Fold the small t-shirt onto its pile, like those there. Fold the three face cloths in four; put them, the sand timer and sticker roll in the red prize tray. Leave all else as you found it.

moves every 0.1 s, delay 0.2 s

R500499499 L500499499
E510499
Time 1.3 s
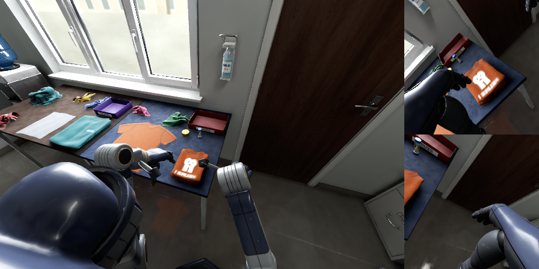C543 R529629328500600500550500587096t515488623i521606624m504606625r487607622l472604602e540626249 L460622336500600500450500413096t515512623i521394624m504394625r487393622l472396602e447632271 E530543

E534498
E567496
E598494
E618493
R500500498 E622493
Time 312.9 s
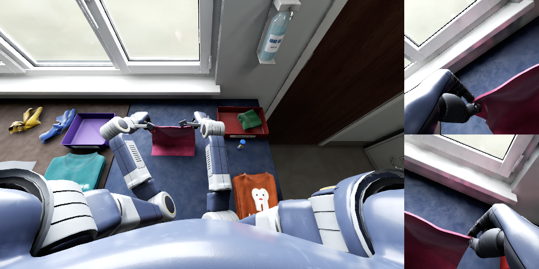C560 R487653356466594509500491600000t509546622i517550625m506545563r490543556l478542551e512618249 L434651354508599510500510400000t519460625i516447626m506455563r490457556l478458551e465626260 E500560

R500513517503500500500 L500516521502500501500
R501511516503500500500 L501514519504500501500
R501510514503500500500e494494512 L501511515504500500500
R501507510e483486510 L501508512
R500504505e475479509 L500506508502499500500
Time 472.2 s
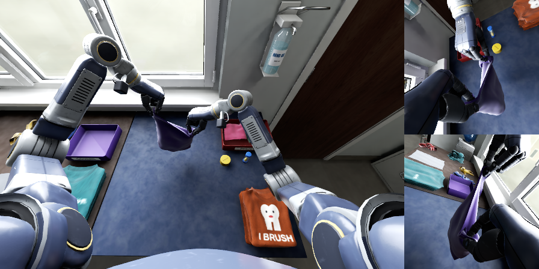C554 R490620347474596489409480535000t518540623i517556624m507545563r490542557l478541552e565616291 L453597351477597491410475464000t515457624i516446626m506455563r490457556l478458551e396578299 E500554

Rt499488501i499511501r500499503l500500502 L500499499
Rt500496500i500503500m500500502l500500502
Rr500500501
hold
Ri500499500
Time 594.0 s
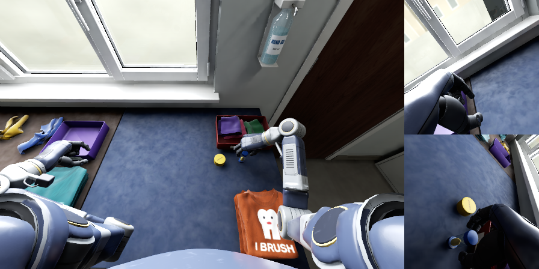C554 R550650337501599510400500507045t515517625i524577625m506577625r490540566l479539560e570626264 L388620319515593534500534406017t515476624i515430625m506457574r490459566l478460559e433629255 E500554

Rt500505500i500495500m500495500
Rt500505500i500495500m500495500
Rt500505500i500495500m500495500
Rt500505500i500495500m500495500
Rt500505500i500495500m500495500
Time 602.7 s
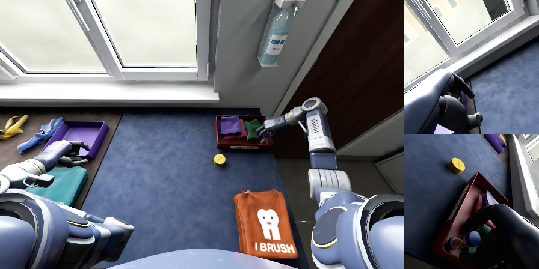C554 R582651363501600510400501506046t515517625i524578626m507578625r490541560l478540554e592606287 L388620319515593534500534406017t515476624i515430625m506457574r490459566l478460559e433629255 E500554

R500498499t501495500i500502500m500503500r500500502
R500494499t501485499i500510500m500511500
R500488499t501482499i500515500m500515500r500500502l501500501
R500481499t500488500l501500501
R499475498501501501500e506494500
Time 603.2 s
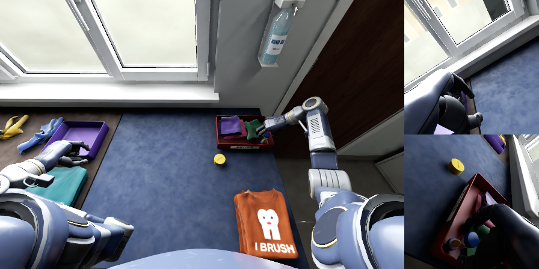C554 R582649363501600509400501506063t515507624i524585626m507585626r490541564l478539558e592606287 L388620319515593534500534406017t515476624i515430625m506457574r490459566l478460559e433629255 E500554

R495471496r500499501e506495499
R489469493t500501500
R479476489
R471485485
R466494483
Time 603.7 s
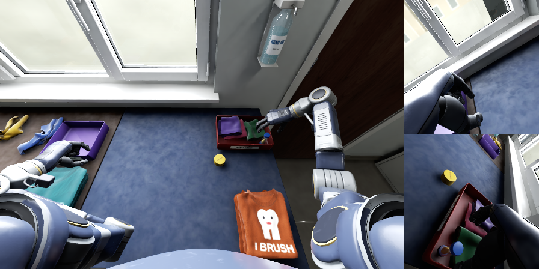C554 R578635361501599511400500507080t515499624i524594626m507594625r490540566l479539559e594605286 L388620319515593534500534406017t515476624i515430625m506457574r490459566l478460559e433629255 E500554

R465499483
R464502484
R464503484
R465504484
R465505484
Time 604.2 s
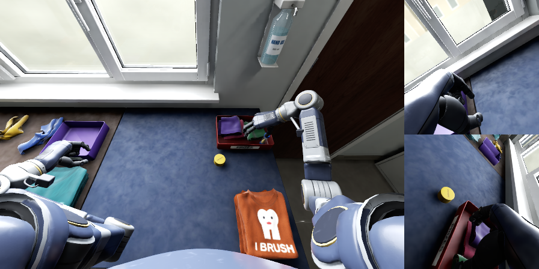C554 R560634353501599510400500507080t515500624i524594626m507594625r490540566l479539559e588613281 L388620319515593534500534406017t515476624i515430625m506457574r490459566l478460559e433629255 E500554

R465505484
R465506484e489510490
R466508484
R467510485
R469515486
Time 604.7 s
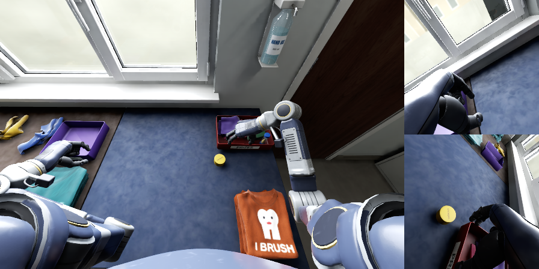C554 R540637344501599510400500507080t515500624i524594626m507594625r490540566l479539559e580620275 L388620319515593534500534406017t515476624i515430625m506457574r490459566l478460559e433629255 E500554

R472520487
R477521489
R483519491
R488515493
R492510495
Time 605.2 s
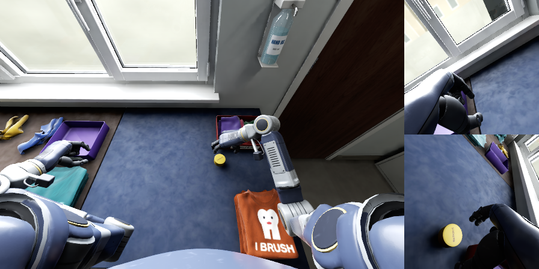C554 R525646338501599510400500507080t515500624i524594626m507594625r490540566l479539559e573625268 L388620319515593534500534406017t515476624i515430625m506457574r490459566l478460559e433629255 E500554

R496505497
hold
hold
hold
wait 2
R501500500
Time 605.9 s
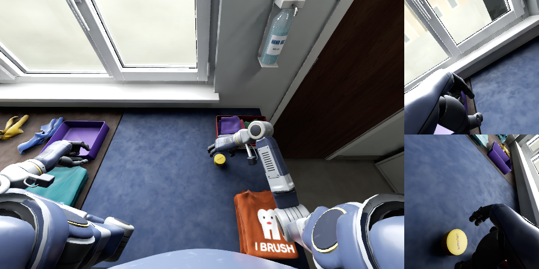C554 R522650336501599510400500507080t515500624i524594626m507594625r490540566l479539559e570626265 L388620319515593534500534406017t515476624i515430625m506457574r490459566l478460559e433629255 E500554

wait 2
R501499499
hold
R501500499
R500504499
R500509499
R500514499
R500517499
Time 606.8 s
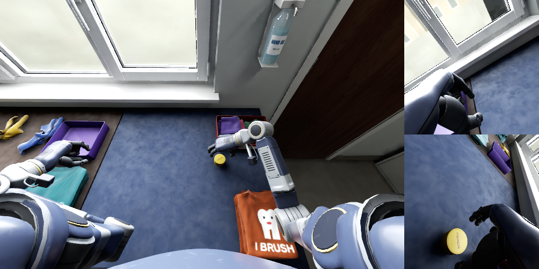C554 R522651336501599510400500507080t515500624i524594626m507594625r490540566l479539559e569627265 L388620319515593534500534406017t515476624i515430625m506457574r490459566l478460559e433629255 E500554

R500518499
R500518499
R500515498
R500511499
hold
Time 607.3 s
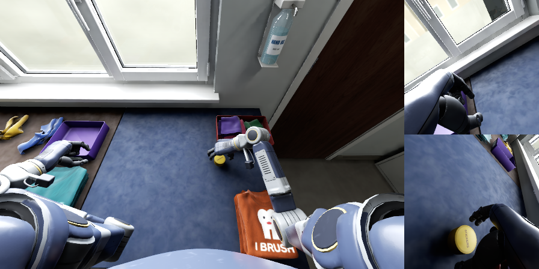C554 R522660336500600510400500507080t515500624i524594626m507594625r490540566l479539559e567628262 L388620319515593534500534406017t515476624i515430625m506457574r490459566l478460559e433629255 E500554

R500501499
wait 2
Rt500505500i500497500m500496500
Ri500496500m500495500
Rt500505500i500496500
Rt500505500i500496500m500495500
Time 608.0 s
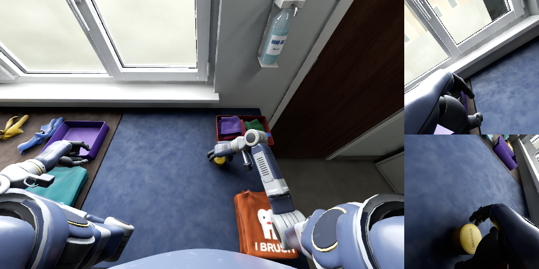C554 R522663336501599510400500507078t515500624i524594626m507594625r490540566l479539559e566628261 L388620319515593534500534406017t515476624i515430625m506457574r490459566l478460559e433629255 E500554

R501500499t500505500i500496500m500495500
Rt500505500i500496500m500495500
Rt500505500i500496500m500495500
Rt500505500i500496500m500495500
Rt499504500i500496500m500495500
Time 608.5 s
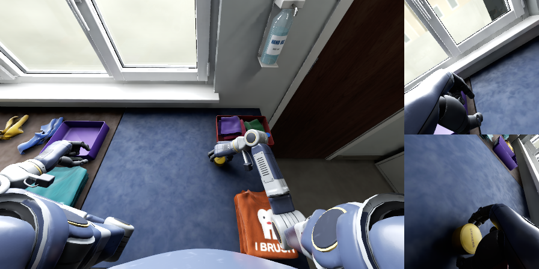C554 R522663336501599510400500507063t515508624i524587626m507585625r490540566l479539559e566628261 L388620319515593534500534406017t515476624i515430625m506457574r490459566l478460559e433629255 E500554

Rt499504500i500495500m500495500
Rt500504500i500495500m500495500
Rt500499500i500495500m499500500
Ri500495500
Rt500503500i500499500m500498499
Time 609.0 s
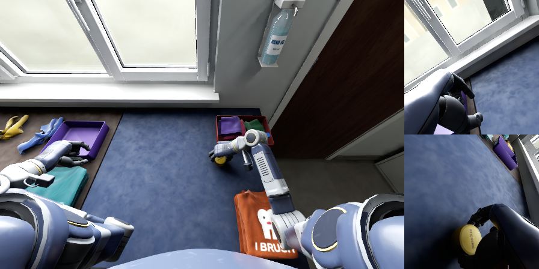C554 R522663336501599510400500507052t515513624i524581626m507580626r490540566l479539559e566628261 L388620319515593534500534406017t515476624i515430625m506457574r490459566l478460559e433629255 E500554

Rt501509499i500499499m500495499r500500498l500500499
Rt501514499i500497500m500493499r500500497l500500497
hold
Rt500512499i499494500m500493499r500500497
Rr500500497l501501498
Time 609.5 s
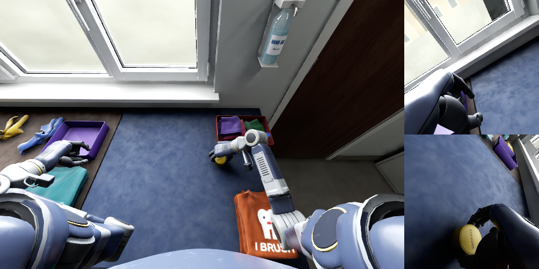C554 R522663336501599510400500507050t515514624i524580625m506579625r490540564l479539558e566628261 L388620319515593534500534406017t515476624i515430625m506457574r490459566l478460559e433629255 E500554

Rl501501498
Rr500500497l501501498
Rl500500498
Rr500501497l500500498
R500499499
R500495499r500501498l500501498
R501490499
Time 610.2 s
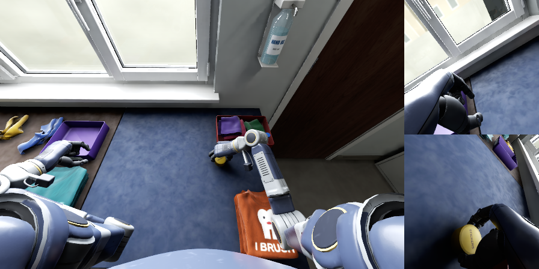C554 R522663336500599510400500507050t515514624i523579626m506578625r490540559l479540553e566628261 L388620319515593534500534406017t515476624i515430625m506457574r490459566l478460559e433629255 E500554

R501485499500499500500
R501480500r500501499l500501499
R503475501
R505472502
R509473506r499501499
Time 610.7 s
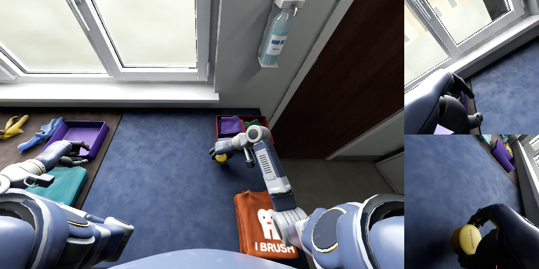C554 R522656336501599510400500506050t515514624i523579626m506578625r490541557l478542551e568627263 L388620319515593534500534406017t515476624i515430625m506457574r490459566l478460559e433629255 E500554

R512476511e517490520
R515482515
R519488518
R520494520
R521498521
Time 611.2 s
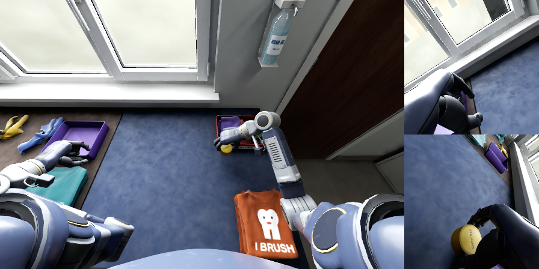C554 R528643342501599510400500506050t515514624i523579626m506578625r490542556l478542551e575623272 L388620319515593534500534406017t515476624i515430625m506457574r490459566l478460559e433629255 E500554

R521499521
R521499521
R521499521
R521500521
R518500518
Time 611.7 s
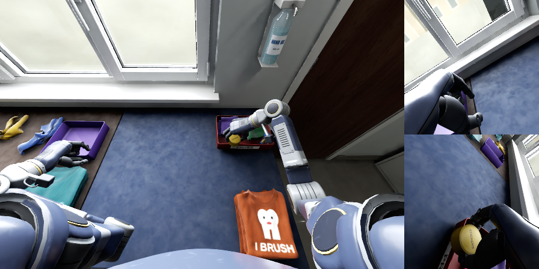C554 R539643354500600510400500506050t515514624i523579626m506578625r489542556l478542551e580617280 L388620319515593534500534406017t515476624i515430625m506457574r490459566l478460559e433629255 E500554

R515499514
R511499510
R508499507
R504499503
hold
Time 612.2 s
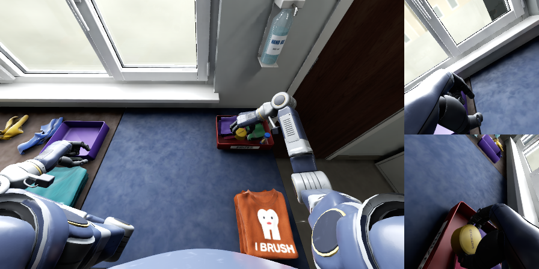C554 R548643363500600510400500506050t515514624i523579626m506578625r489542556l478542551e583612287 L388620319515593534500534406017t515476624i515430625m506457574r490459566l478460559e433629255 E500554

hold
hold
hold
R500500499
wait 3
R499502498
R499504498
R499507498
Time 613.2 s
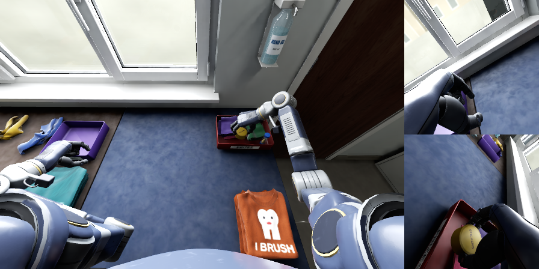C554 R548643364500599510400500506050t515514624i523579626m506578625r489542556l478542551e583611288 L388620319515593534500534406017t515476624i515430625m506457574r490459566l478460559e433629255 E500554

R499510498
R499513498
R500515498500501499500
R500516499
R500515499
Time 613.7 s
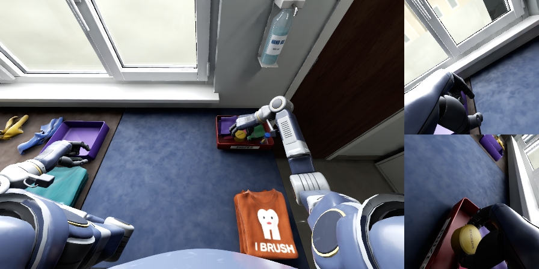C554 R548649363501600510400500506050t515514624i523579626m506578625r489542556l478542551e582613286 L388620319515593534500534406017t515476624i515430625m506457574r490459566l478460559e433629255 E500554

R500516499
R500515499
R501513499
R501511499
R500508499
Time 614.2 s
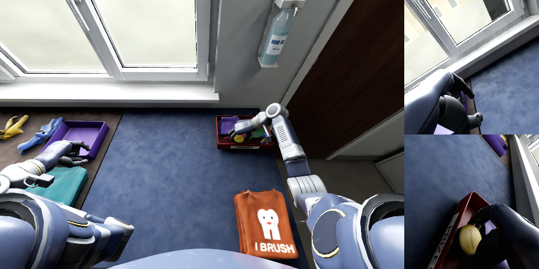C554 R548657363501600510400501507050t515514624i523579626m506578625r489542556l478542551e580615285 L388620319515593534500534406017t515476624i515430625m506457574r490459566l478460559e433629255 E500554

R500505499
R500502499
hold
hold
hold
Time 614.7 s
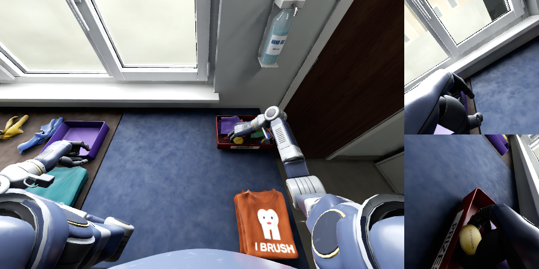C554 R548661363501599510400501507050t515514624i523579626m506578625r489542556l478542551e580616284 L388620319515593534500534406017t515476624i515430625m506457574r490459566l478460559e433629255 E500554

hold
R500501499500500501500
R500503499
R500504499
R500503500
hold
Rt499512498i500494499r500501500
hold
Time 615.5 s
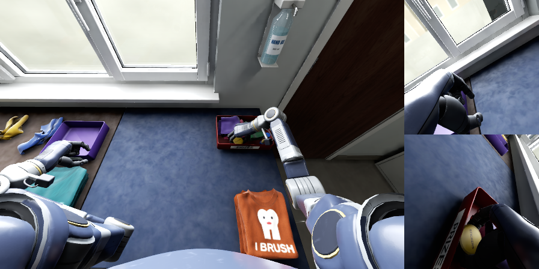C554 R548662363500600510400500507050t515514624i523579626m506578625r489542556l478542551e579616284 L388620319515593534500534406017t515476624i515430625m506457574r490459566l478460559e433629255 E500554

hold
Rt500506500i500498500m500497499
Rt501500500i499500500m500500501r500499500
Rt501499500i500502500m500502500
Rt501498500i500503500m500503500
Rt500497500i500504500m500504499
Rt500492500i500508500m500508500r500499502l500499501
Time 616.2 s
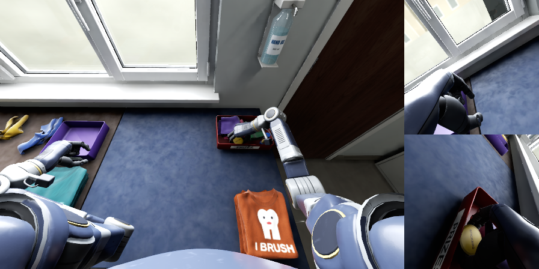C554 R548662363501600510400500507052t515512624i524580625m506579626r490542556l478542551e579616284 L388620319515593534500534406017t515476624i515430625m506457574r490459566l478460559e433629255 E500554

Rt500494500r500497503l501498505
Rr500499506l500499503
Ri500501500l501499506
Rr500500503l501499504
Rr500500502
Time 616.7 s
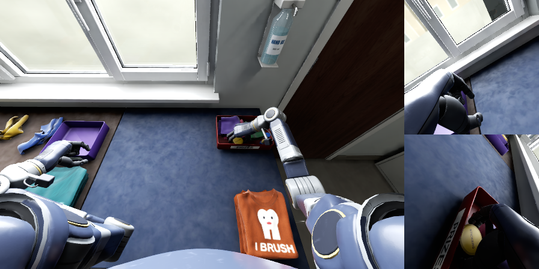C554 R548663363501600510400500507067t515506624i524588625m506588626r490540559l478540554e579616284 L388620319515593534500534406017t515476624i515430625m506457574r490459566l478460559e433629255 E500554

Rr500500502l500499502
Rr500500502
Rr500500502
Rr500500502
R500497499 Lt500509500i500491500
R501493499 Lt500518500i500482500
R501487499 Lt500525500i500475500
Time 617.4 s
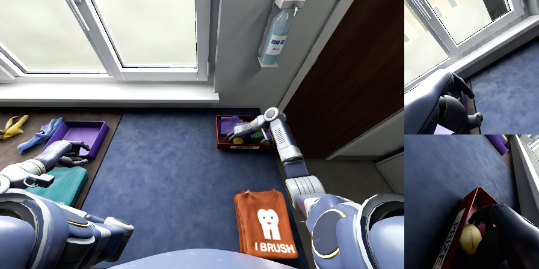C554 R548663363501600510400500507068t515505624i524588625m506588626r490540565l478539559e579616284 L388620319515593534500534406017t515476624i515430625m506457574r490459566l478460559e433629255 E500554

R500482499 Lt500527499i500474499
R500477499500499500500e507494504 Lt500521498i500480498
R501471499
R501468498t500492500i500508500m500508500 Lt500505499i500497499
R499468498t500484499i500513500m500517500
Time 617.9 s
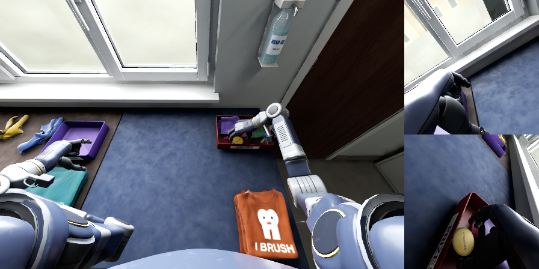C554 R548655363501599510400500506068t515505624i524588625m506588626r490540566l478539559e581614285 L388620319515593534500534406065t515507624i515398625m506457574r490459566l478460559e433629255 E500554

R499468496t500484499i500513500m500517500
R500469493
R503472487i500505498
R506476480i500503499
R508481475
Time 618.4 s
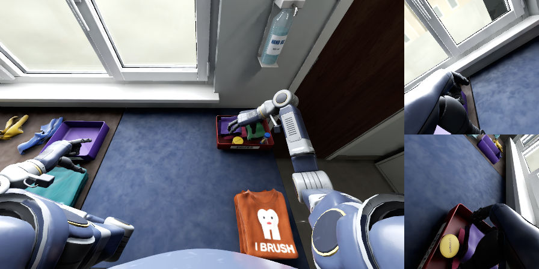C554 R548638361501599510400500506096t515488623i524603625m506605626r490540566l478539559e584611287 L388620319515593534500534406071t515512623i515395624m506457574r490459566l478460559e433629255 E500554

R508484473
R509486473
R511488472e507504484
R512490472e514501481
R513490472e518498480
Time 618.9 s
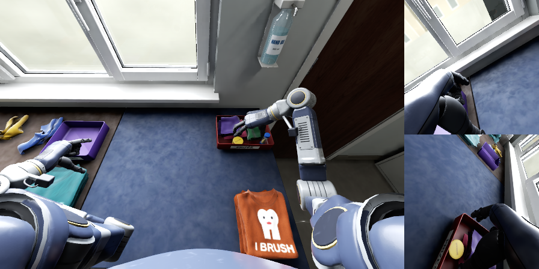C554 R552627349501599510400500506096t515488623i524606624m506606626r490540566l478539559e586614281 L388620319515593534500534406071t515512623i515395624m506457574r490459566l478460559e433629255 E500554

R514491472e519496478
R515493472e519495476
R514495474e517496476
R512497477e514496479
R510498482e511496483
